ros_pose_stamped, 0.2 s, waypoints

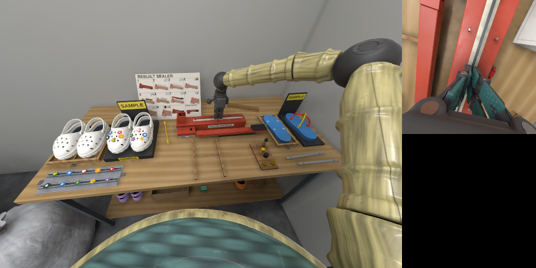R 828 -53 78, 0 -1 -100, 98 18 0, 4. Base. Camera 131 6 609, 70 5 -71, 7 -100 0
pose: {position: {x: 0.8283, y: -0.0530, z: 0.0782}, orientation: {x: 0.641, y: 0.768, z: -0.003, w: 0.001}}
gripper: {position: 0.0041}
base: {forward: 0.0000, left: 0.0000, turn_left: 0.000}

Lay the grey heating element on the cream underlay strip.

pose: {position: {x: 0.8285, y: -0.0528, z: 0.0741}, orientation: {x: 0.641, y: 0.768, z: -0.003, w: 0.001}}
gripper: {position: 0.0000}
base: {forward: 0.0001, left: 0.0000, turn_left: 0.000}
